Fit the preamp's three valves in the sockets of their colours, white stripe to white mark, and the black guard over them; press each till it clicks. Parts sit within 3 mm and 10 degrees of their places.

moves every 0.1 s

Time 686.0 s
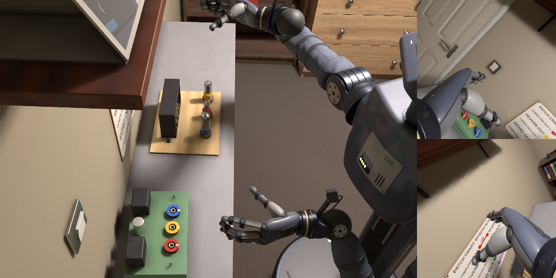C548 R497658506404515478476491597096t515488623i521606624m504606625r487607622l472604602e565704552 L515708386420502561560513579096t515512623i521394624m504394625r487393622l472396602e607769336

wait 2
Ri501500500r500489501l500498501
Ri502500500m501500500r500458494l502476507
Rm502500500r502436467l506446496
Rm502500500r503449447l507439468
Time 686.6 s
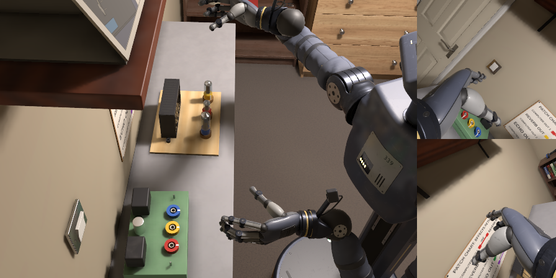C548 R497658506404515478476491597096t515488623i523605624m505606625r488563614l474578609e565704552 L515708386420502561560513579096t515512623i521394624m504394625r487393622l472396602e607769336

Ri501500500r502476456l504462454
Rl502488463
Rl500500483
Rt500501500i500499500m500499500r500501495l501500494
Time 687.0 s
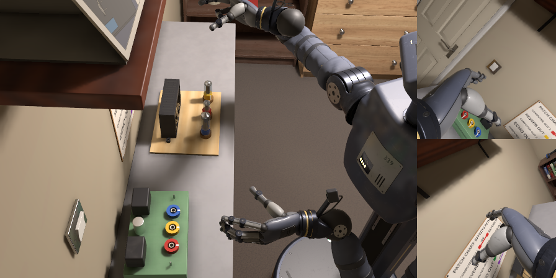C548 R497658506404515478476491597096t515488623i524605624m506606625r490539570l479539562e565704552 L515708386420502561560513579096t515512623i521394624m504394625r487393622l472396602e607769336

R500500501t500509501i500488501m500491500 L499500497500499500500
R500500503t500511501i500485501m500488500 L498500492500498500500
R501504507503498499500t500515501i500487500m500488500 L496500483500496500500
R502513511506496498500t500512500i500489500m500488500 L494500473500494500500
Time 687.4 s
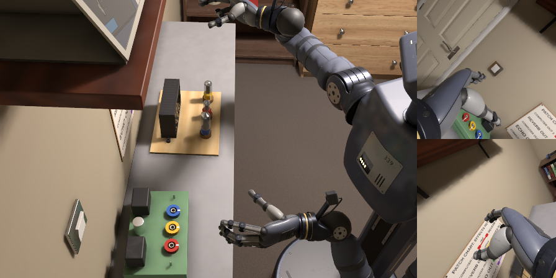C548 R498659507404516477475490596078t515499624i524591625m506595625r490540566l479539559e566708552 L514708382419502558558513581096t515512623i521394624m504394625r487393622l472396602e607769335

R501521513509493497500t500513500i500488500m500488500 L493500463500491500500e507496488
R501526514512492495500t500513500i500487500m500488500 L492500455500489500500e508495486
R501529513514491495500t500513500i500489500m500488500 L495500451500488500500e510496486
R501530512514490495500t500510500i500495500m500489500 L499500450500488500500e512497487
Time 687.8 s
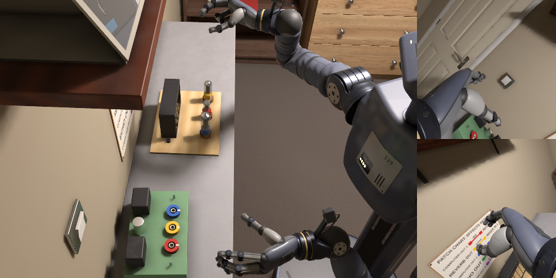C548 R498670513409527470463476590048t515515624i524576625m506580625r490540566l479539559e569730547 L511708363411502545545513588096t515512623i521394624m504394625r487393622l472396602e611767329

R501530512514490494500t500502500i500497500m500495500 L503500450500488500500e514497487
R501530511515490494500t500502500m500497500 L507500450500488500500e516496488
R500530511515490495500t500502500i500497500 L509500454500488500500e516497489
R500530511514491495500t501510498i500494499m500495498r500500497l500501498 L509500461500490500500e514497491
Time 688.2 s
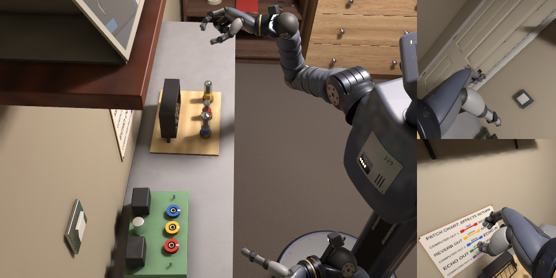C548 R499684518417542464448462576039t515520624i524573625m506574625r490540566l479539559e578746541 L513708342404502529529513595096t515512623i521394624m504394625r487393622l472396602e618765324

R500531510514491494500t500503500i500498500m500498500r500500499l500501500 L508500471500492500500e511498494
R500531510514490494500t500499500i500502500m501500500r500500501l500500501 L505500481500495500500
R500531510514490495500m500502501 L503499490500497500500
R500530509514490495500r500500501
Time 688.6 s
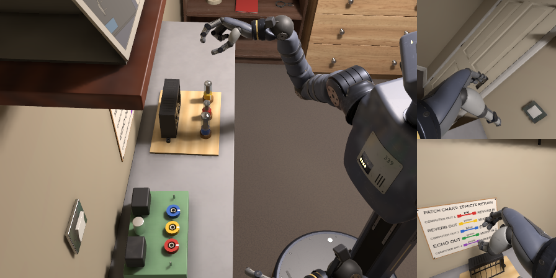C548 R499698522426556463434453559035t515522624i524572625m506572625r490540566l479539560e588754537 L515708332402502522522513597096t515512623i521394624m504394625r487393622l472396602e621765321

R500530508515491494500
R500531508515491494500
R500531508514490495500
R500531507514490495500
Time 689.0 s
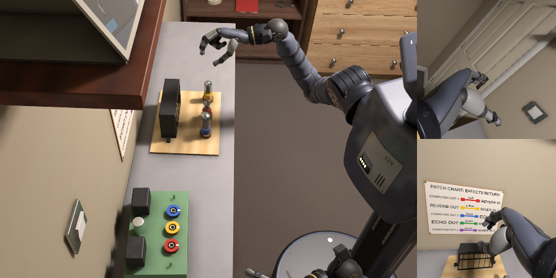C548 R499711526437570466423448538037t515521624i524573625m506573625r490540566l479539560e596756535 L515708332402502521521513597096t515512623i521394624m504394625r487393622l472396602e621765322

R500531507514490494500e518498502
R500532506514490494500e516496503
R500532506514490495500
R500532505515490494500
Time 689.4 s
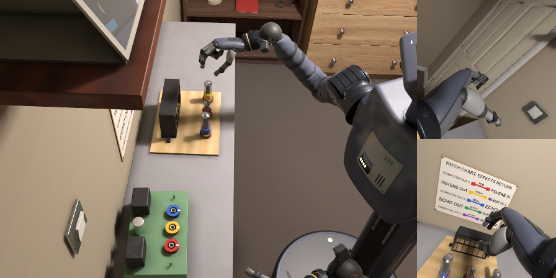C548 R500726529447581474415450515037t515521624i524573625m506573625r490540566l479539560e603755536 L515708332402502521521513597096t515512623i521394624m504394625r487393622l472396602e621765322

R500532505515490494500
R499532504514491495500
R499532503513491495500
R500532502513491495500
